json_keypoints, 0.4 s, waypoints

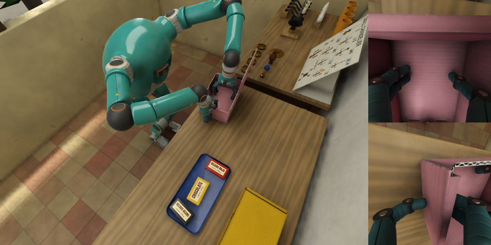R 518 -105 29, 14 35 -93, -13 93 33, 9, tips 0 -13 127, 12 13 130, -12 13 129. L 516 47 19, -1 0 -100, 100 4 -1, 76, tips 0 46 145, 12 -46 147, -12 -47 147. Base. Camera 715 -604 785, -32 43 -84, 85 52 -6
{"right": {"points": [501.2, -146.8, 140.5, 520.1, -118.2, 24.6, 516.4, -91.1, 34.2], "thumb": [0.0, -13.2, 127.1], "index": [11.5, 12.9, 129.7], "middle": [-11.5, 12.9, 129.3]}, "left": {"points": [517.2, 46.5, 138.8, 563.7, 48.7, 18.3, 468.0, 44.4, 19.4], "thumb": [0.0, 46.4, 145.3], "index": [11.5, -46.2, 146.7], "middle": [-11.5, -46.8, 146.5]}, "base": [0.0, 0.0, 0.000]}

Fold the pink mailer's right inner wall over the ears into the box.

{"right": {"points": [503.5, -160.3, 142.6, 520.0, -112.0, 33.5, 517.1, -94.5, 42.7], "thumb": [0.0, -1.2, 121.2], "index": [11.5, 4.5, 125.1], "middle": [-11.5, 3.5, 124.8]}, "left": {"points": [516.2, 47.4, 128.9, 561.9, 50.0, 8.7, 469.4, 45.7, 9.0], "thumb": [0.0, 45.9, 145.4], "index": [11.5, -44.8, 147.5], "middle": [-11.5, -43.4, 147.5]}, "base": [-0.2, 0.0, 0.000]}
